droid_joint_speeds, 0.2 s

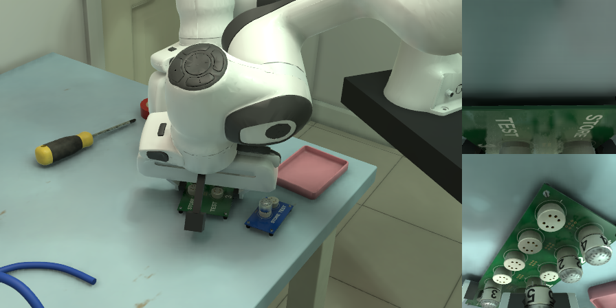R joints -52 60 70 119 -58 48 -41, 615 -180 58, 0 27 -96, -100 2 0, 17. L joints 30 56 5 71 27 55 -106, 656 -99 15, -23 -37 -90, 84 -54 1, 74. Camera 980 660 595, -36 -77 -53, -92 40 4

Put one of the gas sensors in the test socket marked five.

[0.16, -0.45, -0.26, 0.26, -0.19, -0.67, 1.97, 1.00, 0.00, 0.00, 0.00, 0.01, 0.00, 0.00, 0.00, 0.23]
